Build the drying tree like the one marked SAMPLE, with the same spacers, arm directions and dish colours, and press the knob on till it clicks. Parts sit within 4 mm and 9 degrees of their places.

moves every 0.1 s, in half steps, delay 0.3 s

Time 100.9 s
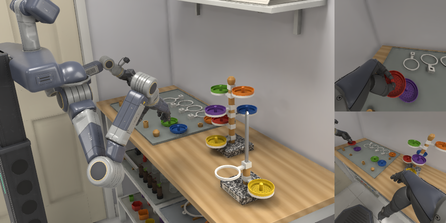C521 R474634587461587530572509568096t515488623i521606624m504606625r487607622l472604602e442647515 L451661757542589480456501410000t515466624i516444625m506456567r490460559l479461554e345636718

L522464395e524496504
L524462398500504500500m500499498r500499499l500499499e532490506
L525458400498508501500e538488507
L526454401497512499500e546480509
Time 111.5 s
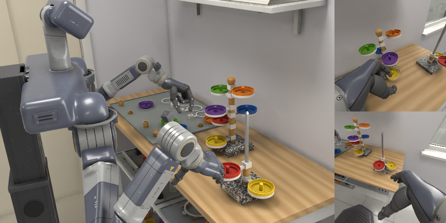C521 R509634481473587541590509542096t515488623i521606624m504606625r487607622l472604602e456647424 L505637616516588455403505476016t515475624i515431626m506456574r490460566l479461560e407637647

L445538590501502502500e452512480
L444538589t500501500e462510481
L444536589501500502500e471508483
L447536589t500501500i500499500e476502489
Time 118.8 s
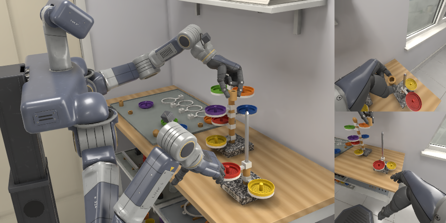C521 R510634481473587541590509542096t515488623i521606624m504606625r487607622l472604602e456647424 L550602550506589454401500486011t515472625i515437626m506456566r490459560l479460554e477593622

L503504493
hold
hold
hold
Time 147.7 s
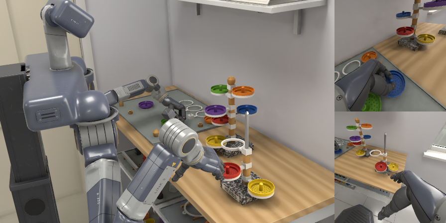C521 R510634486472587541590509543096t515488623i521606624m504606625r487607622l472604602e458647427 L501674668503589454400500494000t514465624i516443625m506457571r490460563l479461557e410638650

L509448405497496499500e483504496
L511454401497496499500t503487496m500500497r500499497l500500498e488504496
L510454402500496500500e496500500
L509454400500496500500m500500497l500499498e504496502
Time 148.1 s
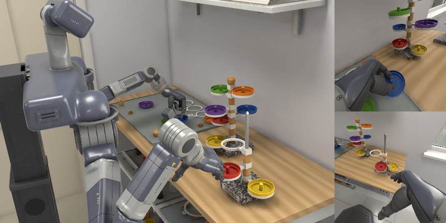C521 R510634486472587541590509543096t515488623i521606624m504606625r487607622l472604602e458647427 L503661654504589454400500491000t514465624i517443625m506456568r490460559l479460554e405637650

L511454401500494500500e511490507
L511452401m500499498r500499499l500499499e521486511
L511454401498496501500e532480513
L514456402497496499500e541476512
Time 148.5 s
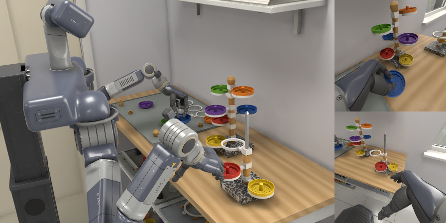C521 R510634486472587541590509543096t515488623i521606624m504606625r487607622l472604602e458647427 L505651633506589454401500488000t515465624i517443625m506456565r490459557l478460552e405636650

L517458402t503487496r499498499l500499500
L526462401
L536468402500502500500
L544474404500506500500e593464499
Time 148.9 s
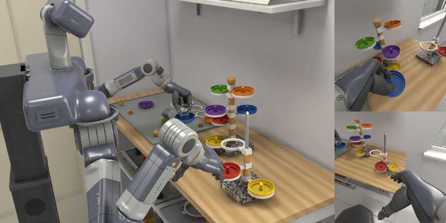C521 R510634485472587541590509543096t515488623i521606624m504606625r487607622l472604602e458647427 L509641611507588454401500485000t515464624i517443625m506455563r490458556l478459551e414631653

L552480409500510500500e597464489
L561488413499512498500e598472477
L568494416499514498500e598480465
L571500421499516498500e592482459
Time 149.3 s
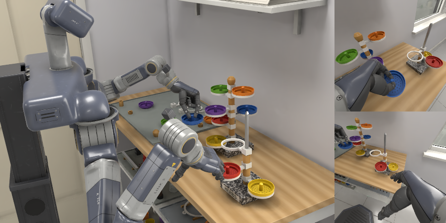C521 R510634485472587541590509543096t515488623i521606624m504606625r487607622l472604602e458647427 L517635590505589454401500488000t515464624i517443625m506455563r489457556l478458551e434624653

L573502424500516500500e588482452
L573502429500516500500e583486444
L568502434499516498500e569488445
L549502451499512498500e547490459
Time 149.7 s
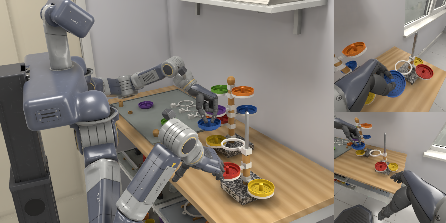C521 R510634485472587541590509543096t515488623i521606624m504606625r487607622l472604602e458647427 L532634572500588453400500500000t515464624i517443625m506455563r489457556l478458551e455619644

L530502469499508498500
L515500486
L505500497
Lt504487495
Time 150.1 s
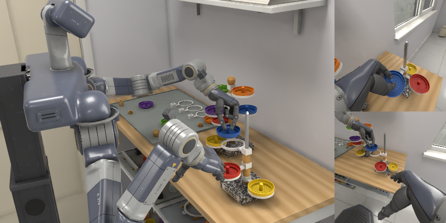C521 R510634485472587541590509543096t515488623i521606624m504606625r487607622l472604602e458647427 L546635559495588454401500510000t515464624i517443625m506455563r489457556l478458551e466616634

hold
hold
hold
hold
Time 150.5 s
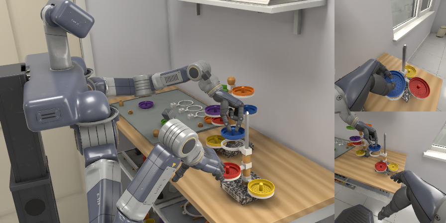C521 R510634485472587541590509543096t515488623i521606624m504606625r487607622l472604602e458647427 L547635557495588453401500511000t516464624i517443625m506455563r489457556l478458551e467617633

L496498505
hold
hold
hold
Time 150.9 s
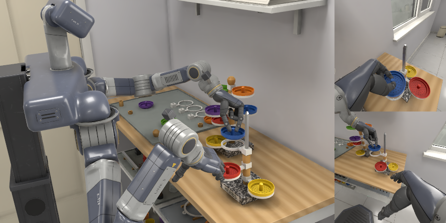C521 R510634485472587541590509543096t515488623i521606624m504606625r487607622l472604602e458647427 L547635557495588453401500511000t517464624i517443625m506455563r489457556l478458551e467617633

L497514502t502488496
L497528502
L499532503
L499528503
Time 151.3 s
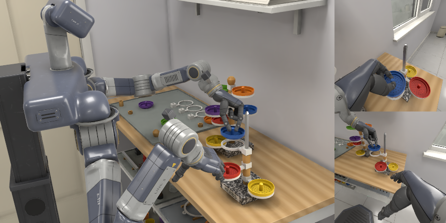C521 R510634485472587541590509543096t515488623i521606624m504606625r487607622l472604602e458647427 L547635558495588453401500511000t517464624i517443625m506455563r489457556l478458551e467618634

L497522502
L496516500
L498508501
L498502501
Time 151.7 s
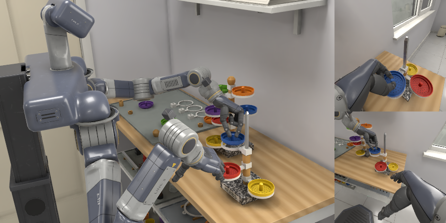C521 R510634485472587541590509543096t515488623i521606624m504606625r487607622l472604602e458647427 L547642558495588453401500511000t517464624i517443625m506455563r489457556l478458551e465621633

hold
hold
L497498502t500494499i500507498
Lt500501500i500501500
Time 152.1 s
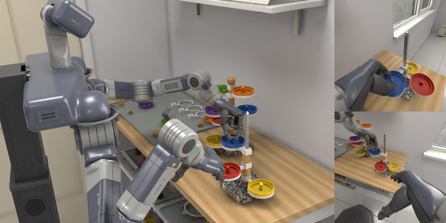C521 R510634485472587541590509543096t515488623i521606624m504606625r487607622l472604602e458647427 L547644558495588453401500511000t517464624i517443625m506455563r489457556l478458551e465622633

L497496502t500501500i500499500
L496490505t500503500i500498500
L491470512t500503500i500496500
L483454525500498500500t500499500i500501500e493472519
L453468541500492500500t500503500i500495500m500500502r500501502l500500501
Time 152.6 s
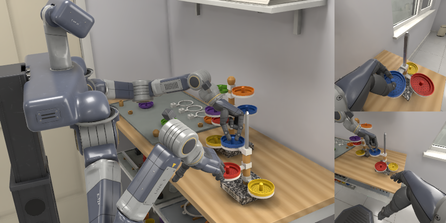C521 R510634485472587541590509543096t515488623i521606624m504606625r487607622l472604602e458647427 L547643558495588453401500511003t517466624i516441626m506455563r489457556l478458551e465622633

L422492553500488500500t499503500i499496499m500501505r501504504l500500503
L407508558500486500500t499505500i499495499m500501504r500501505l500501503
L404512557500484500500i499497500m500501506r500501503l501502506e412528548
L404516557500484500500t499502500m500500505r500499504e403526544
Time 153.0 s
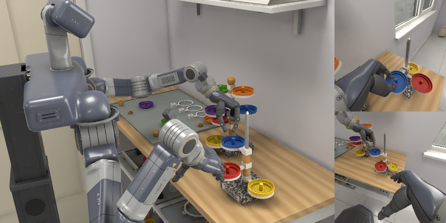C521 R510634485472587541590509543096t515488623i521606624m504606625r487607622l472604602e458647427 L541637565497588453400500507007t517468624i516438626m506455564r490458557l478458552e457621641

L408518560500484500500t499502500i499498500m500500505l500500503e396532534
L416522569501480502500i500499500m500500502r500500503l500500502e393534524
L426524579499476503500t500502500i500499500m500500502r500500502e389532515
L443526590498472501500e389532503
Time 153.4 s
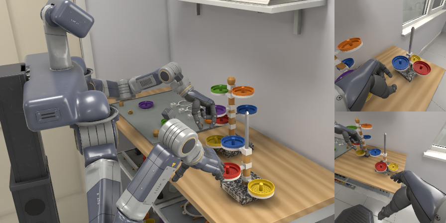C521 R510634485472587541590509543096t515488623i521606624m504606625r487607622l472604602e458647427 L521640577503588453400501495012t515472624i515433625m506457571r490459562l478460558e436627651

L459528596500468500500i500499500r500501501e399532492
L480532600501466502500r500501501l501501500e422524488
L497532601501464502500t500501500i500499500e445518487
L511530601501462502500r500500501e465516489
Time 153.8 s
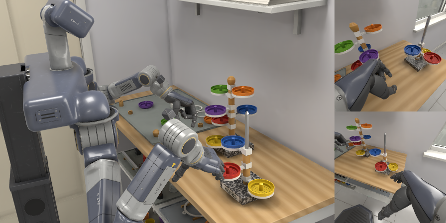C521 R510634485472587541590509543096t515488623i521606624m504606625r487607622l472604602e458647427 L507645595513588454403501475015t515474624i515432625m507457574r490459565l478460559e412635651

L517530600500462500500t500502500i500499500e479514489
L519530599502464499500e488512491
L517530600503464501500i500499500e495512492
L519528599500462500500e503512493
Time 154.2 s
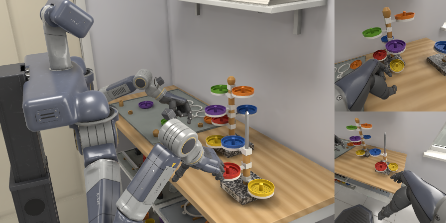C521 R510634485472587541590509543096t515488623i521606624m504606625r487607622l472604602e458647427 L508652617524588459414500450016t515475624i515431625m507457574r490460566l479461559e403639649

L519530599500462500500t500501500i500499500e508510495
L519530599502462499500e515508498
L521528598502462499500t500502501i500498500e521506499
L521530598502462499500e528504499
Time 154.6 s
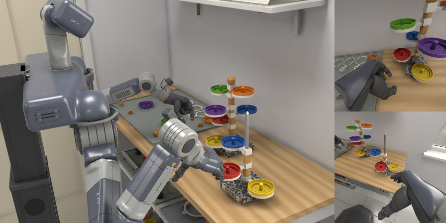C521 R510634485472587541590509543096t515488623i521606624m504606625r487607622l472604602e458647427 L512659640534588467431500428018t515476624i515430625m507457574r490460566l479461559e403641647

L520530596500462500500t500501500e531502500
L518526590500466500500e534500502
L515522578502470499500e533498503
L511514552502478499500
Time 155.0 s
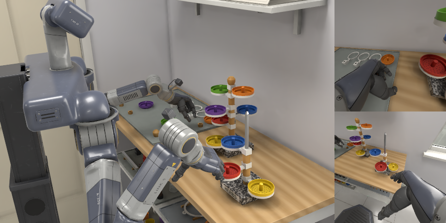C521 R510634485472587541590509543096t515488623i521606624m504606625r487607622l472604602e458647427 L517666662542588478454500411021t515478625i515428625m507457574r490460566l479461559e408642647

L506506529502488499500
L501502513502494499500
L499500506
L498500501
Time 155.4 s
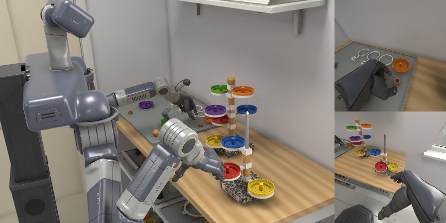C521 R510634486472587541590509543096t515488623i521606624m504606625r487607622l472604602e458647427 L521670677545588486472500404021t515478624i515428625m507457574r490460566l479461559e413641648

hold
hold
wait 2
L500498496
hold
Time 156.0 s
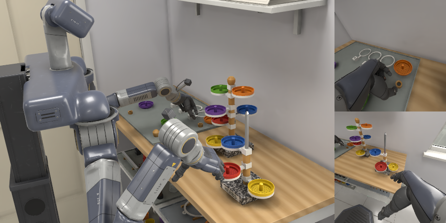C521 R510634485472587541590509543096t515488623i521606624m504606625r487607622l472604602e458647427 L521671678546588488473500404021t515478624i515428625m507457574r490460566l479461559e413641648

hold
hold
L508514497
L517530494
L521536492
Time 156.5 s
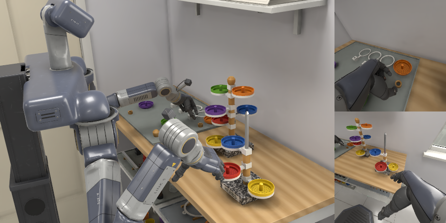C521 R510634485472587541590509543096t515488623i521606624m504606625r487607622l472604602e458647427 L521671678546588488473500404021t515478624i515428625m507457574r490460566l479461559e413642647

L517536494t500496500i499504500
L511534495500498500500t500495500i499505500
L505528497i500505500
L502514499t500496500i500506500
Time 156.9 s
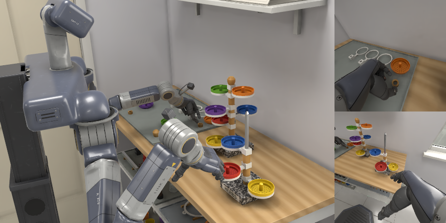C521 R510634485472587541590509543096t515488623i521606624m504606625r487607622l472604602e458647427 L525677677546588488473500404021t515478624i515428625m507457574r490460566l479461559e417644646

Lt500497500i500506500
L497502499t500496500i500506500
Lt500499500i500503500
Lt500495499i501506498m500500499r500500498l500500499
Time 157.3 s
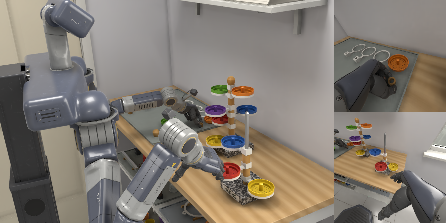C521 R510634485472587541590509543096t515488623i521606624m504606625r487607622l472604602e458647427 L526682677546588488474500403013t515474624i515435626m507457574r490460566l479461559e418646644

L497498499t500494499i501507498m500500497r500500497l500500497e501492506
L497476499t500492498i501508498r500500497
L498446497m500500497r500500497l501499497
L497422476t501494499i501505499m500500497r500500497
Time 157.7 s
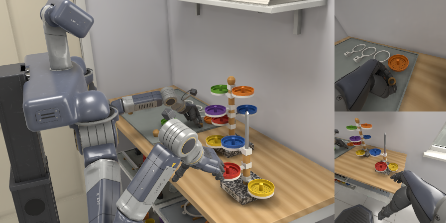C521 R510634485472587541590509543096t515488623i521606624m504606625r487607622l472604602e458647427 L526682677546588488474500403011t515473625i515437626m507457573r490460564l479461558e418645645

L494416452500502500500r500499498e503474517
L491418433m500500498l500499499e507474515
L489424422e512478511
L490428416e521480511
